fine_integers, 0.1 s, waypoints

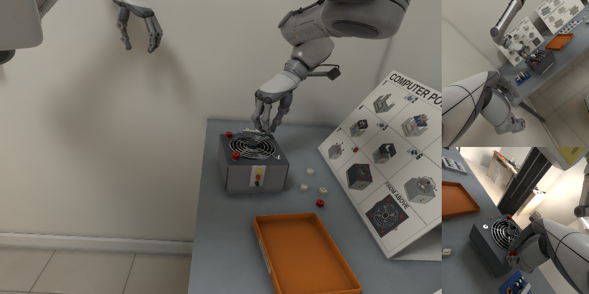R 606 -140 118, -4 2 -100, -93 37 4, 8, tips 16 37 134, 26 60 135, 7 64 135, -12 47 60. L 502 257 270, 0 0 -100, -56 83 0, 49, tips 13 -18 134, 25 -84 135, 6 -84 135, -11 -84 131. Base. Camera -1 -447 438, 69 52 -50, 63 -77 7
60630,-14010,11802,17571,-25802,-618,841,1637,3731,13412,2559,6025,13496,689,6359,13483,-1157,4706,5991,50234,25725,26980,9163,-30025,66,4920,1331,-1847,13399,2477,-8390,13546,635,-8383,13516,-1127,-8437,13129,0,0,0

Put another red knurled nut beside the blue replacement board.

60510,-13896,13440,17390,-25929,-598,0,1533,5307,12909,2372,5371,13231,633,5666,13203,-1160,4713,5993,50201,25719,26996,9406,-29978,63,4942,1310,-1820,13400,2473,-8389,13516,682,-8381,13526,-1131,-8388,13126,58,15,4
